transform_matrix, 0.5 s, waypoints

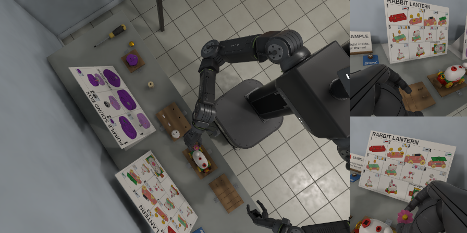R 502 -75 965, 1 53 -85, 100 -2 -1, 10, tips 13 23 105, 13 54 106, 6 38 53, -8 36 47, -18 35 43. L 435 286 927, -24 -72 -65, -97 14 20, 21, tips 13 -16 105, 13 -63 106, 5 -36 62, -9 -34 55, -18 -33 50. Base. Camera 559 -168 2058, -5 -7 -100, -82 57 1
right matrix: 0.023 1.000 0.006 0.502 0.848 -0.023 0.530 -0.075 0.530 -0.007 -0.848 0.965; gripper: 0.010; thumb: 0.013 0.023 0.105; index: 0.013 0.054 0.106; middle: 0.006 0.038 0.053; ring: -0.008 0.036 0.047; little: -0.018 0.035 0.043
left matrix: 0.056 -0.969 -0.240 0.435 -0.683 0.138 -0.717 0.286 0.728 0.204 -0.654 0.927; gripper: 0.021; thumb: 0.013 -0.016 0.105; index: 0.013 -0.063 0.106; middle: 0.005 -0.036 0.062; ring: -0.009 -0.034 0.055; little: -0.018 -0.033 0.050
base: 0.000 0.000 0.000

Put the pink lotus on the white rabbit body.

right matrix: 0.025 0.999 0.020 0.511 0.847 -0.032 0.531 -0.011 0.531 0.003 -0.847 0.887; gripper: 0.000; thumb: 0.014 0.033 0.102; index: 0.014 0.044 0.103; middle: 0.006 0.037 0.054; ring: -0.008 0.035 0.048
left matrix: 0.056 -0.969 -0.240 0.435 -0.682 0.138 -0.718 0.286 0.729 0.204 -0.654 0.927; thumb: 0.013 -0.015 0.105; index: 0.013 -0.062 0.105; little: -0.017 -0.033 0.050
